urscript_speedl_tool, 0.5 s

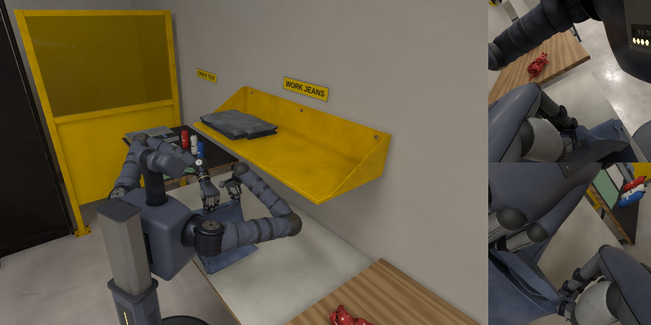R -39 840 1260, 21 98 4, -60 10 80, 3, tips 16 33 124, 21 49 125, 5 52 126, -13 47 122, -28 49 110. L -165 840 1163, -4 96 -29, -58 21 78, 0, tips 13 -36 125, 22 -48 125, 4 -52 127, -13 -49 122, -28 -50 110. Base. Camera 1832, 0 45 89, 100 -1 0

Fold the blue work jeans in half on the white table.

speedl(in_tool([-0.007, -0.052, 0.007, 0.02, 0.01, 0.11]), a=5) # right
rq_move(255) # right
set_thumb([0.000, 0.000, 0.000]) # right
set_index([0.000, 0.000, 0.000]) # right
set_middle([0.000, 0.000, 0.000]) # right
set_ring([0.000, 0.000, 0.000]) # right
set_little([0.000, 0.000, 0.000]) # right
speedl(in_tool([-0.010, -0.033, 0.006, -0.02, 0.04, 0.12]), a=5) # left
rq_move(255) # left
set_thumb([0.000, 0.000, 0.000]) # left
set_index([0.000, 0.000, 0.000]) # left
set_middle([0.000, 0.000, 0.000]) # left
set_ring([0.000, 0.000, 0.000]) # left
set_little([0.000, 0.000, 0.000]) # left
set_base([0.000, 0.000, 0.097])
